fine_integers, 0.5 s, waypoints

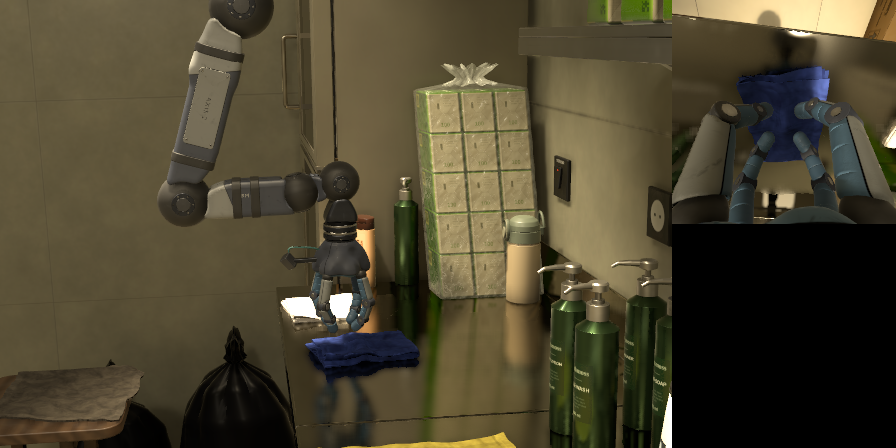R 52 -146 865, -1 0 -100, 94 -34 -1, 41, tips 0 -28 147, 28 0 146, 0 28 146, -28 0 146. Base. Camera -1540 -535 1369, 95 24 -20, 24 -97 -3
5188,-14616,86513,-25677,-18028,63,4050,0,-2836,14680,2767,-16,14631,12,2814,14650,-2776,5,14646,0,0,0

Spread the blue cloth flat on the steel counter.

4350,-12786,86374,-25674,-18033,68,4203,0,-2879,14693,2852,-15,14658,12,2928,14677,-2889,5,14674,-13,19,-3
